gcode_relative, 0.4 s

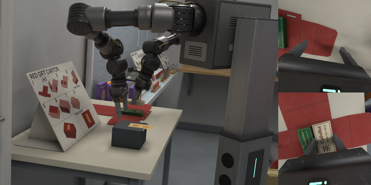R 502 88 57, 25 19 -95, 62 -79 0, 54. L 341 289 57, -10 -15 -98, -62 78 -6, 106. Base. Camera -1063 1398 506, 75 -64 -20, -64 -77 7

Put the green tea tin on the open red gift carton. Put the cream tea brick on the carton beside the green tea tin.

T1 G91 G1 X2.0 Y-1.1 Z-25.5 A0.0 B0.0 C0.0 S44.1
